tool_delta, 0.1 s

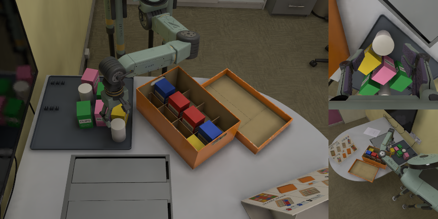R -124 945 701, 0 100 0, -78 0 -63, 80. Base. Camera 1098, 5 79 62, 100 -6 0

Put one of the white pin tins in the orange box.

R501500532500500500493 B500500500
